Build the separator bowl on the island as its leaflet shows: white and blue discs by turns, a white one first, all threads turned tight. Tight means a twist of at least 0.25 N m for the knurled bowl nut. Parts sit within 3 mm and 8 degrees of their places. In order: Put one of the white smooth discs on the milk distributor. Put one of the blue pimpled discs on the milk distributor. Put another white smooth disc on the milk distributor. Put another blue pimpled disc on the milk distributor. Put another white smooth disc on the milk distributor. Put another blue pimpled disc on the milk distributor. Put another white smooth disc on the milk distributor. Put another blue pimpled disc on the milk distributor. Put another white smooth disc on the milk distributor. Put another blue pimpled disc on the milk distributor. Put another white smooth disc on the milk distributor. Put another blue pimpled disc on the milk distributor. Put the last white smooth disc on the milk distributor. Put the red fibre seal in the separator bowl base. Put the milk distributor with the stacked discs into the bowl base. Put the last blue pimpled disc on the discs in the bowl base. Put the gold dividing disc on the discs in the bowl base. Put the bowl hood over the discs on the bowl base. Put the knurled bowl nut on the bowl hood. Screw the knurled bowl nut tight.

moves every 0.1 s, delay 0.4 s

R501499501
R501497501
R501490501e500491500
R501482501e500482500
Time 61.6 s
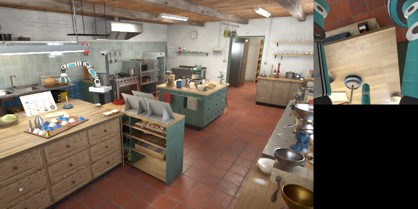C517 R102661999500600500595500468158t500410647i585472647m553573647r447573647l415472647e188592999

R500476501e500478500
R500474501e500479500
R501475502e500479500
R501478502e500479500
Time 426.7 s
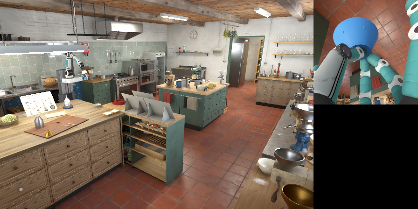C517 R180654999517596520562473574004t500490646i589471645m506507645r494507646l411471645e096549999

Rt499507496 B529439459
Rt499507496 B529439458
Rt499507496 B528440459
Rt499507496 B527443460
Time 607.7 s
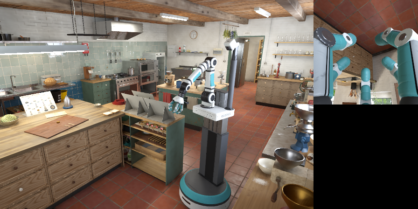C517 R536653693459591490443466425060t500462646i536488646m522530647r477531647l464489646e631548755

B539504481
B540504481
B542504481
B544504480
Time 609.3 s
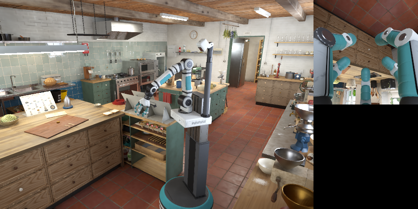C517 R457653680458591501426466441060t500462646i536488646m522530647r477531647l464489646e565548717

B558505473
B558505473
B558505473
B559505472
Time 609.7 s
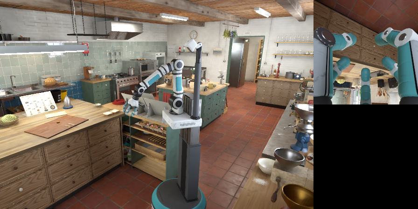C517 R431653681458591504422466447060t500462646i536488646m522530647r477531647l464489646e542548708

B559505472
B559506472
B559506472
B559505472
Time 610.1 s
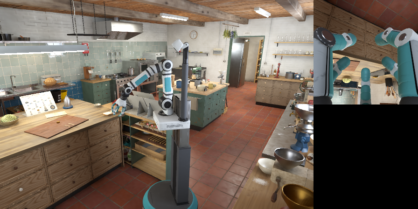C517 R404653683459591508418466454060t500462646i536488646m522530647r477531647l464489646e517548702

B560505473
B560505473
B559505472
B558505472
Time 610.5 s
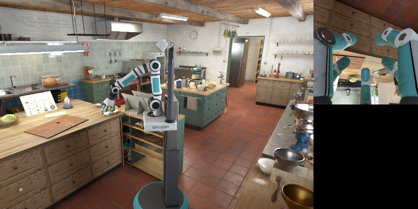C517 R377653688459591511414466462060t500462646i536488646m522530647r477531647l464489646e491548697

B558506472
B558506473
B558505473
B558505473
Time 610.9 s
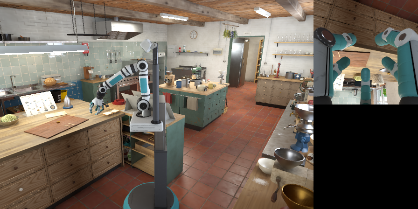C517 R350654696461591515411466469060t500462646i536488646m522530647r477531647l464489646e464548694

B557505473
B555505474
B554505474
B554505475
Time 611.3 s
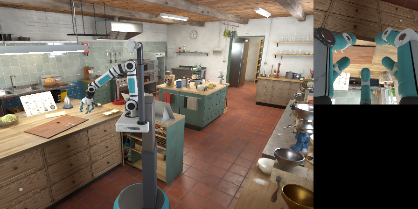C517 R325653705462591518409466477060t500462646i536488646m522530647r477531647l464489646e438548694

B554505475
B552505475
B551505476
B550505477
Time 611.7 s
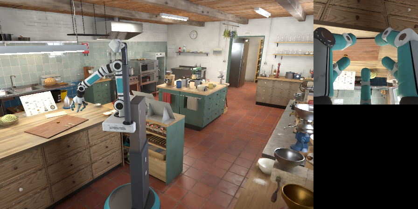C517 R301654717464591521407466484060t500462646i536488646m522530647r477531647l464489646e413548696

B549504477
B547504478
B546504479
B545504479
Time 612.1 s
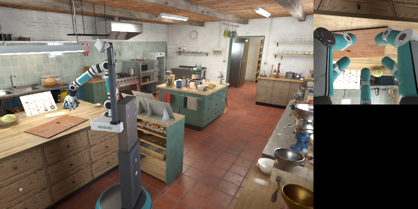C517 R280654729465591524406466491060t500462646i536488646m522530647r477531647l464489646e390548700

B543504479
B541505480
B540504481
B539504482
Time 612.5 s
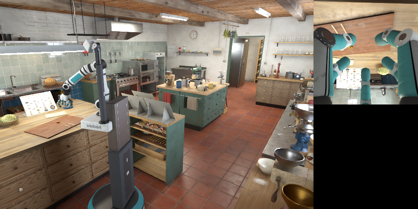C517 R262654741467591526406466498060t500462646i536488646m522530647r477531647l464489646e369548705

B537504483
B535504484
B533503485
B531503485
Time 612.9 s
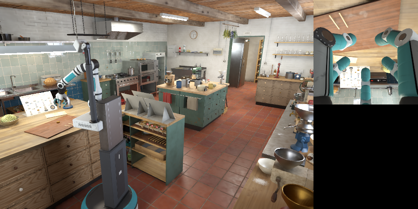C517 R246654753469591528406466504060t500462646i536488646m522530647r477531647l464489646e352548710

B529503486
B527503487
B526503488
B524502489
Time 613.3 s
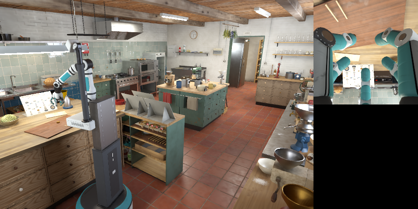C517 R233654764470591530406466509060t500462646i536488646m522530647r477531647l464489646e337548715

B522502490
B519502491
B517502491
B516502492
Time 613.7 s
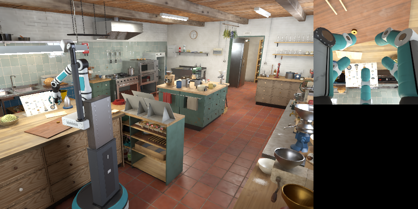C517 R224654773471591531407466513060t500462646i536488646m522530647r477531647l464489646e325548720

B514502494
B511501495
B509501496
B507501497
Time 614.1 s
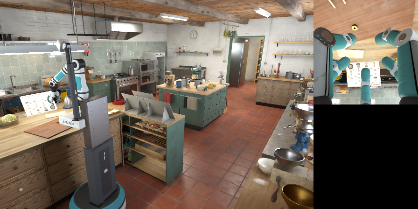C517 R218654780472591532407466515060t500462646i536488646m522530647r477531647l464489646e317548724

B504500498
B502500499
hold
hold
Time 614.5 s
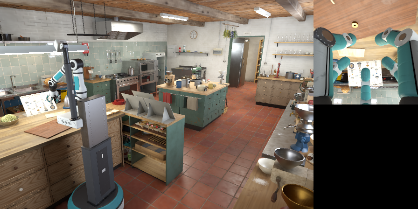C517 R214654784473591532407466517060t500462646i536488646m522530647r477531647l464489646e312548726

R497507512497500498500
R492516524494501495500
R488523535492501493500
R486527541491501493500
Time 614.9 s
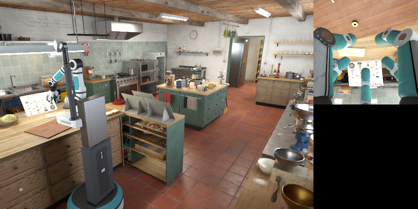C517 R213654785473591532407466517060t500462646i536488646m522530647r477531647l464489646e311548727

R485529544490502492500
R486528543490502492500
R486528543490501492500
R487527541490501492500
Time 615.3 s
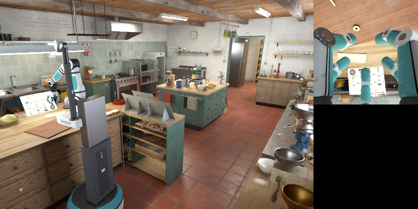C517 R210660793479595525406474520060t500462646i536488646m522530647r477531647l464489646e299549734

R489524535492501494500
R492518527495501496500
R496509514497501498500
hold
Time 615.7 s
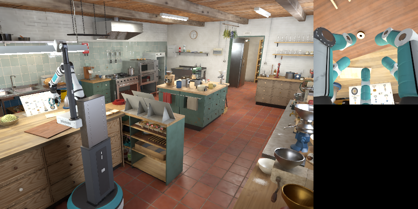C517 R203673812492599509404490526060t500462646i536488646m522530647r477531647l464489646e277558753

hold
hold
hold
R498510504t500503500i498501500m498498500r502498500l502501500
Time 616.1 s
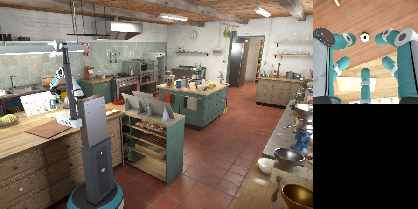C517 R199682824500600499404500527060t500462646i536488646m522530647r477531647l464489646e267569765

R496521508t500503499i497501499m497497499r503497499l503501499
R494532511t500508497i490504497m493491496r507490496l511503496
R492538513t500501500i499501500m500499500r501499500l501500500
R491541513t500502500i498501500m498497500r502497500l503501500
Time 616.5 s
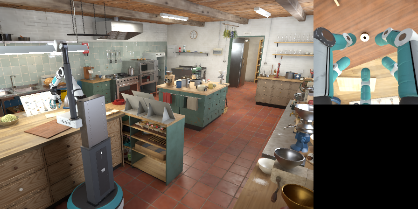C517 R199681824500600500404500528060t500462646i536488646m522530647r477531647l464489646e267569765

R491541513501501500500t500497502i504499502m503504502r497504502l496499502
R492541513
R492541513l497499501
R493542511
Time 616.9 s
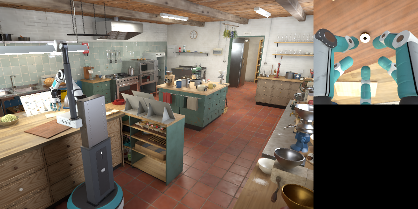C517 R196695828500600499404500528046t500468645i530490644m518525644r482525645l471490644e261578771

R495541508
R498534504
R500525501
R501513500
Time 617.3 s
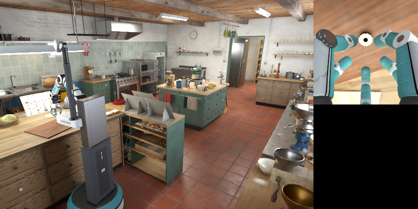C517 R192714834501600500404501528053t500466647i533490646m520528646r480528646l468489646e254592779

hold
hold
hold
R501499499
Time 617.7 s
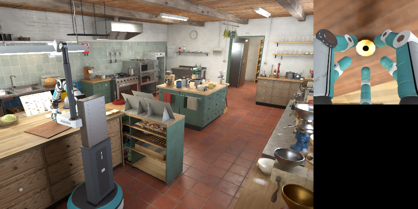C517 R190730837501600500404501528054t500465647i533489646m521528646r479528646l467489646e250604783

R501502499
R501507499
R502511499
R501511499
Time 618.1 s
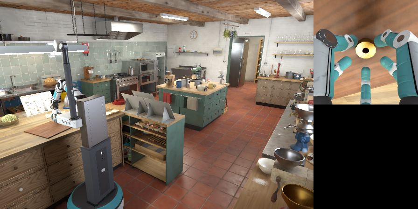C517 R190731837500600500404500528054t500465647i533489646m521528646r479528646l467489646e250605783

R501508500
R501503500
hold
hold
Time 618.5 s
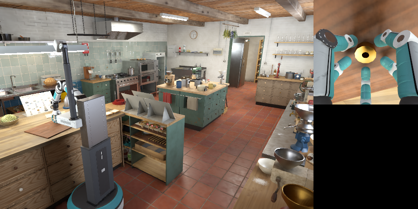C517 R190734836500600500404500528054t500465647i533489646m521528646r479528646l467489646e249606783

Rt500504500i497501500m498498500r502497500l503501500
Rt500505500i496501500m497496500r503496500l504501500
Rt500505500i496501500l504501500
Rt500505500i496501500m497496500r503496500l504501500
Rt500505500i496501500m497496500r503496500l504501500
Rt500505500i496501500r503496500l504502500
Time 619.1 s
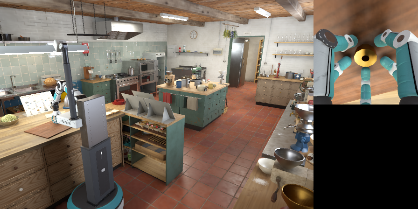C517 R190736837500600500404500528053t500466647i533490646m520528646r480528646l467489646e249608783

Rt500505500i496501500m497496500r503496500l504502500
Rt500500499i496501500m497496500r503496500l504502500
Rt500499500i496501500m497496500r500499500l505501500
Ri495502500m500500499l500499500
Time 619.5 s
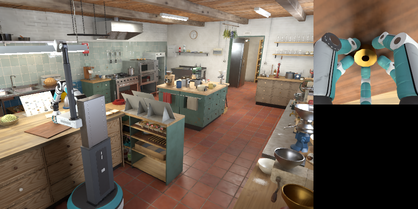C517 R190736837500600500404500528041t500473647i528491646m517523646r483523647l472491646e249608783

Rt500505499i496502498m497496498r504495498l505502498
Rt500511495i488504493m491488493r509488493l514505493
Rt500515493i482506489m488483489r513483489l520507489
Rt500511495i485505492m490486492r510486492l516505492
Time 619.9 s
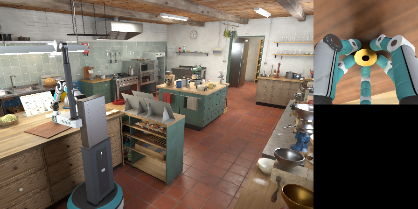C517 R190736836500600500404500528036t500474647i523492647m515521647r485521647l475492647e249608783

Ri486505493
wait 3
R501496499
R501491499
R501482500
R502471499
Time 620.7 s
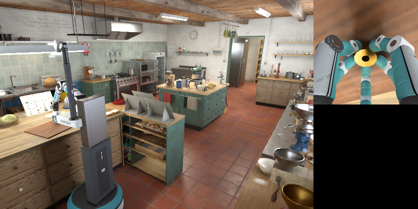C517 R190736837500600500404500528032t500476646i522492646m514519646r486519646l477493646e249608783

R504463494500503500500t500512494i486506492m490486491r510485491l517504491
R508459485500507500500t500513493i483507491m489484490r511484490l519505490
R512458477500511500500t500515492i481508489m488482488r513482488l521506488
R515460473500514500500m487481488r514481487l522506488
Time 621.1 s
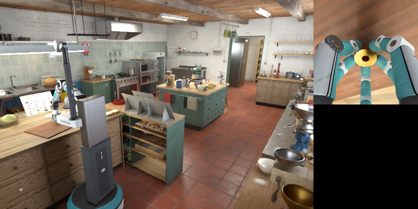C517 R190731836500600500404500528032t500476646i522492646m514519646r486519646l477493646e249605783

R516462471499514500500
R516462471499514500500
R516462471500515500500
R516462471500515499500
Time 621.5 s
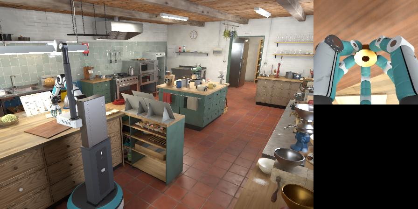C517 R194713829500600501409499541031t500477646i522493646m514519646r486519646l477492646e254590777

R516462471499514499500
R516462471499514500500
R516462471499515500500
R517462471499515500500
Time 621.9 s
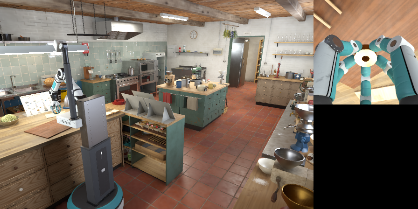C517 R201697816499600501420499560031t500477646i522492646m514519646r486519646l477492646e263573766

R516463471499514499500
R516462471499514499500
R516462471500515500500
R516462471500515500500
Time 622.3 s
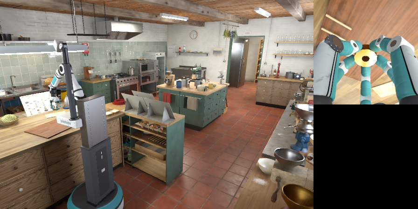C517 R207680803499600501435499576031t500477646i522492646m514519646r486519646l477492646e274560754

R515466474499513500500
R512472479499510500500
R508481487499507499500
R504491495
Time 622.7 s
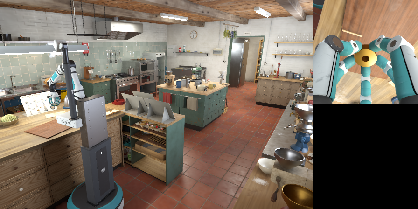C517 R214664790500600501454499589031t500477646i522492646m514519646r486519646l477492646e288552742

hold
hold
Rt500515492m488480487r513481487
hold
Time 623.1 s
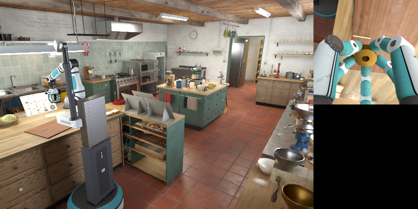C517 R218653781500600500467500594031t500477646i522492646m514519646r486519646l477492646e298549734

B497500501
B493499503
B490498505
B486498506
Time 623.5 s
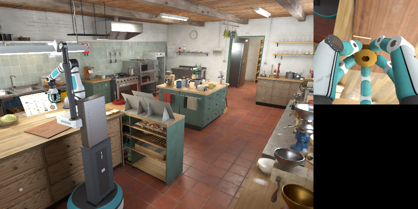C517 R218654782500600500467500594031t500477646i522492646m514519646r486519646l477492646e298549734

B483497508
B480497509
B476496511
B473496512
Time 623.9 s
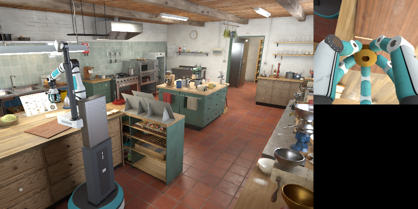C517 R221653779500600500466500594031t500476646i522492646m514519646r486519646l477492646e301549733

B470495514
B467495515
B463494516
B460494518
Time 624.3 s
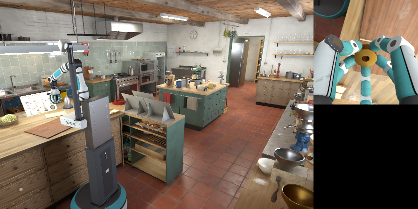C517 R228654772500600500463500593031t500476646i522492646m514519646r486519646l477492646e309549729

B458493519
B455492520
B452492522
B450492523
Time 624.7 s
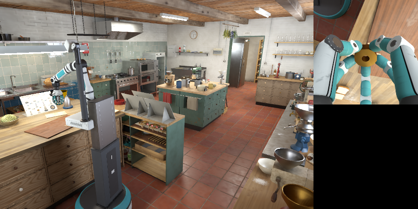C517 R240654762500600500458500591031t500476646i522492646m514519646r486519646l477492646e322549723

B448491524
B445491525
Ri482508490 B442490526
B440490527
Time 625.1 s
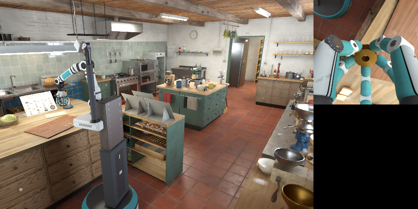C517 R257654749500600500452500588031t500476646i522492646m514519646r486519646l477492646e341549716

B439489528
B437489529
B435489530
B433489530
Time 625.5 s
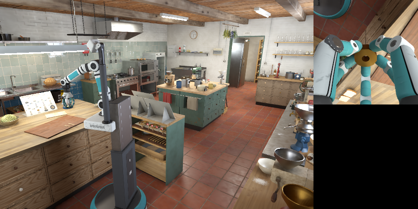C517 R279654735500600500446500584031t500476646i522492646m514519646r486519646l477492646e364549709

B432488531
B431488532
B430487532
B429487532
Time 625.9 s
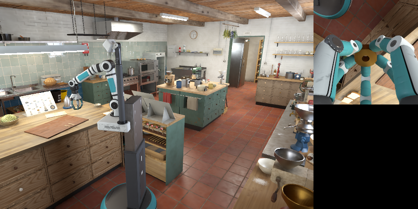C517 R304654721500600500438500579031t500476646i522492646m514519646r486519646l477492646e392549703

B428487533
B427487533
B427487533
B427487533
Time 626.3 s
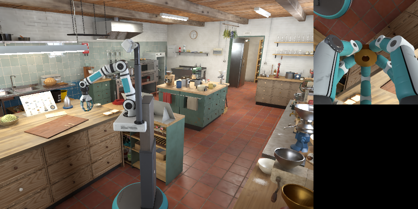C517 R334654709500600500431500572031t500476646i522492646m514519646r486519646l477492646e422549699

B426487534
B426487534
B427487533
B427487533
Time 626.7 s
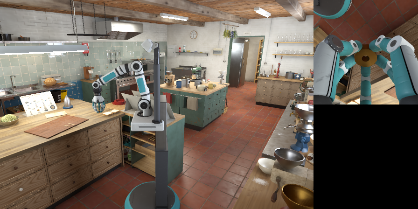C517 R366653699500600500424500565031t500476646i522492646m514519646r486519646l477492646e455549698

B427487533
B428487533
B429488533
B430488532
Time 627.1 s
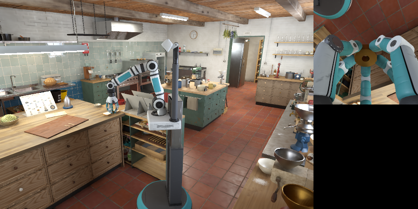C517 R400653693500600500417500556031t500476646i522492646m514519646r486519646l477492646e488549701

B431488531
B433488531
B434488530
B435489529
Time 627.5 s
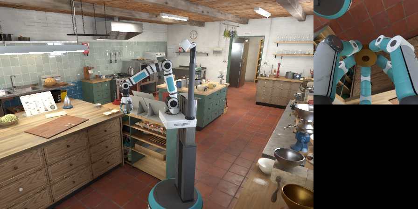C517 R433653689500600500412500548031t500476646i522492646m514519646r486519646l477492646e520549707

B437489529
B439489528
Rt501516492i483508491r512480487l522505488 B441490527
B443491526
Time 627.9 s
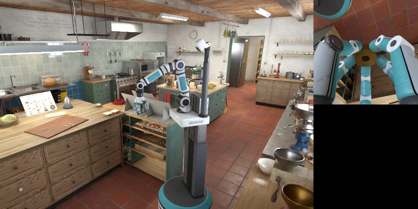C517 R464654690500600500408500539031t500476646i522492646m514519646r486519646l477492646e549549716

B445491525
B448491524
B450491522
B453492521
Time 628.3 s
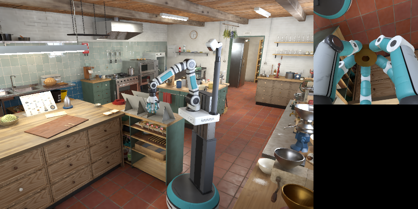C517 R492653693500600500405500531031t500476646i522492646m514519646r486519646l477492646e575549726

B456493520
B458493519
B461494518
B464494517
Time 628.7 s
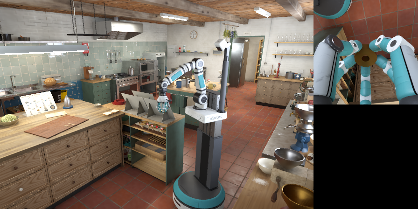C517 R515653697500600500403500524031t500476646i522492646m514519646r486519646l477492646e596549736

B467495515
B470495513
B474496512
B477497511
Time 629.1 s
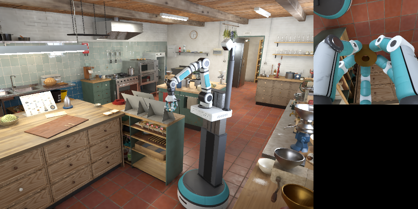C517 R534653702500600500402500518031t500476646i522492646m514519646r486519646l477492646e612549746

B480497509
B484497507
B487498506
B490499504
